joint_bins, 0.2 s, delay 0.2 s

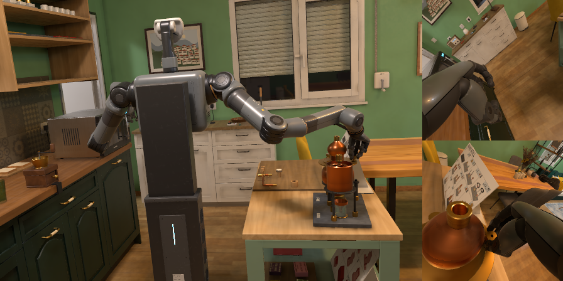R joints -40 39 55 90 72 -60 -5, 173 -755 1009, 17 17 -97, 71 -70 0, 18, tips 16 29 124, 25 63 125, 6 63 123, -14 43 56. L joints 10 38 10 126 39 -97 13, 521 352 1167, 0 0 -100, -100 9 0, 17, tips 17 -23 108, 26 -69 109, 6 -44 75, -13 -40 67. Torso joints 811. Base. Camera -1575 -387 1464, 97 14 -20, 13 -99 -8

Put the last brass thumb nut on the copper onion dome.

130 120 129 133 117 133 152 10 128 127 128 128 129 128 128 129 128 128 128 130 128 128 128 128 128 128 128 45 128 128 128 128 128 128 128 128 128 128 128 128 128 128 128 128
